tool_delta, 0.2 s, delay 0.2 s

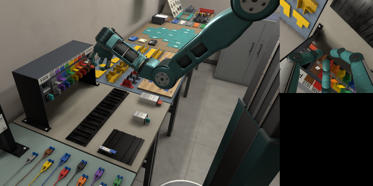R -162 489 909, -33 88 33, -29 23 -93, 20, tips 0 -19 153, 17 10 153, -14 8 151. Base. Camera 684, 4 58 82, 100 -7 0

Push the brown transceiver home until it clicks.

R472501512500500500505t500500500i500500500m494504503 B500500500
